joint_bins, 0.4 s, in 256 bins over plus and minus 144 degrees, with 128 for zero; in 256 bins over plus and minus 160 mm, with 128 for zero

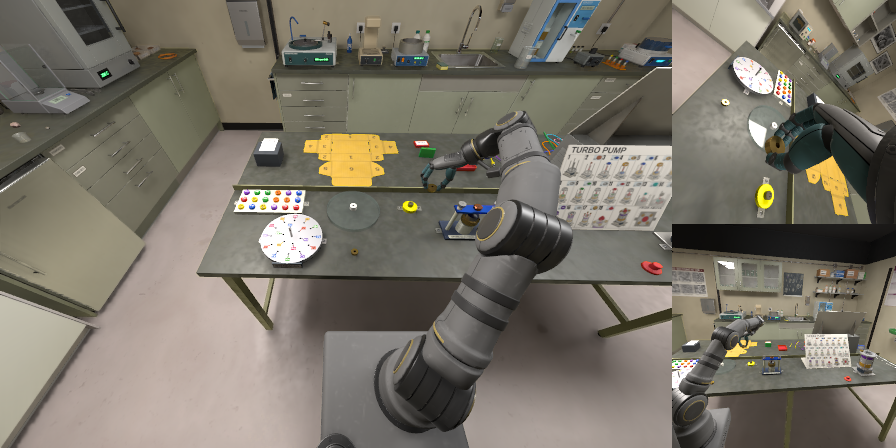R joints 38 38 18 57 29 89 -94, 524 -124 257, 1 5 -100, 35 93 5, 20, tips 13 22 104, 20 56 105, 5 54 106. Torso joints 569. Base. Head 0 50. Camera 17 158 688, 64 0 -77, 0 -100 0

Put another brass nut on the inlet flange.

128 128 128 128 128 128 128 16 128 128 128 128 128 128 128 128 128 128 124 41 128 128 128
